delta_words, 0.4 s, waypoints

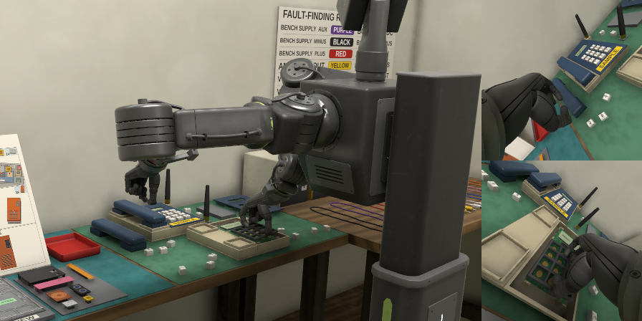R 57 494 1491, -5 100 -5, -69 0 73, 27, tips 13 12 91, 14 65 91, 6 38 53, -9 36 47, -18 35 43. L -195 410 1400, 0 100 1, 56 1 -83, 5, tips 15 -27 90, 15 -52 92, 5 -37 63, -9 -34 56, -18 -33 51. Base. Camera 526, 1 21 98, 100 -5 0

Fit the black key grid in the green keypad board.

R right 1 down 9 away 2 tipnear 5 tipleft 5 close 15t500505499i501495498m500500500r500500500l500500500 L away 1 tipaway 0t500500500i500500500m500499500r500500500l501500499 B500500500
